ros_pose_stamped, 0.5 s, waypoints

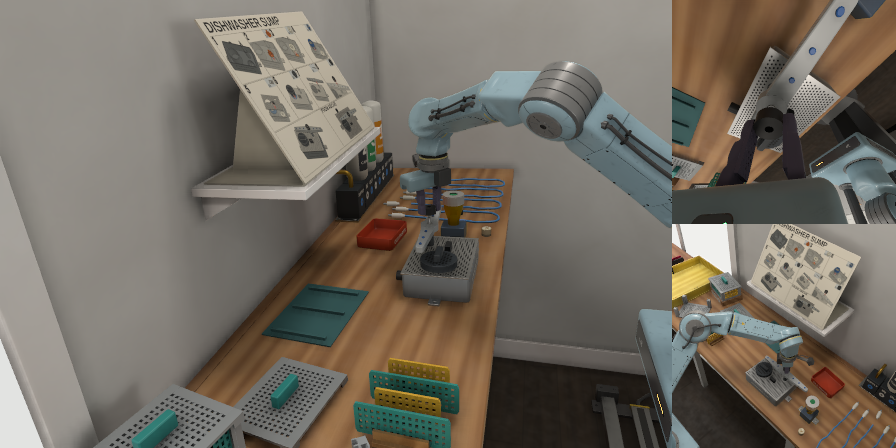R 600 -174 151, 0 -2 -100, -71 -71 1, 29. Camera 408 931 572, 34 -86 -37, -94 -33 -9
pose: {position: {x: 0.6000, y: -0.1739, z: 0.1508}, orientation: {x: 0.924, y: -0.382, z: 0.003, w: 0.008}}
gripper: {position: 0.0289}

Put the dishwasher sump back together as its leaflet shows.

pose: {position: {x: 0.6000, y: -0.1700, z: 0.1379}, orientation: {x: 0.924, y: -0.383, z: 0.004, w: 0.008}}
gripper: {position: 0.0193}
